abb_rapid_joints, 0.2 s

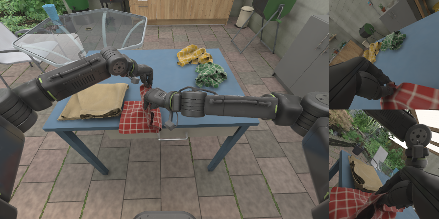R joints 77 35 -93 117 28 -34 54, 485 64 936, 27 38 -89, 50 74 46, 0, tips 10 35 105, 20 41 105, 1 42 107, -10 39 102, -23 40 92. L joints 78 36 -79 88 71 -49 12, 619 70 933, 10 -9 -99, -74 66 -14, 0, tips 14 -32 106, 20 -44 106, 3 -40 105, -11 -38 102, -23 -40 92. Torso joints 678. Base. Head 0 50. Camera 132 0 1344, 64 0 -77, 0 -100 0
T_ROB_R: MoveAbsJ [77.2,35.3,-92.6,116.9,28.2,-33.5,54.2], vmax, fine, tool0;
T_ROB_R: g_MoveTo 0.0;
T_ROB_R: Set_thumb [10.2,34.9,105.4];
T_ROB_R: Set_index [20.0,41.2,105.2];
T_ROB_R: Set_middle [1.2,42.3,107.4];
T_ROB_R: Set_ring [-10.0,38.9,101.8];
T_ROB_R: Set_little [-23.5,40.3,91.7];
T_ROB_L: MoveAbsJ [77.6,36.2,-79.4,88.5,71.4,-48.5,12.1], vmax, fine, tool0;
T_ROB_L: g_MoveTo 0.0;
T_ROB_L: Set_thumb [14.3,-31.8,105.6];
T_ROB_L: Set_index [20.3,-43.7,106.1];
T_ROB_L: Set_middle [3.0,-40.4,105.5];
T_ROB_L: Set_ring [-10.8,-38.4,102.4];
T_ROB_L: Set_little [-23.3,-40.1,91.9];
Set_torso [678.0];
Set_base [0.0,0.0,0.0];
Set_head [0.0,49.9];

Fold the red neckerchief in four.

T_ROB_R: MoveAbsJ [82.0,29.1,-97.1,111.6,36.5,-32.2,50.6], vmax, fine, tool0;
T_ROB_R: Set_thumb [14.4,54.2,98.3];
T_ROB_R: Set_index [17.0,31.7,102.0];
T_ROB_R: Set_middle [3.7,33.5,103.4];
T_ROB_R: Set_ring [-10.0,38.8,101.8];
T_ROB_R: Set_little [-23.4,40.8,91.6];
T_ROB_L: MoveAbsJ [75.9,39.3,-78.8,88.4,74.5,-46.5,6.5], vmax, fine, tool0;
T_ROB_L: Set_thumb [14.5,-51.5,98.4];
T_ROB_L: Set_index [16.9,-31.5,101.9];
T_ROB_L: Set_middle [3.6,-35.8,103.0];
T_ROB_L: Set_ring [-10.8,-38.8,102.3];
T_ROB_L: Set_little [-23.2,-40.6,91.9];
Set_base [0.1,-0.2,0.0];
Set_head [0.0,49.8];
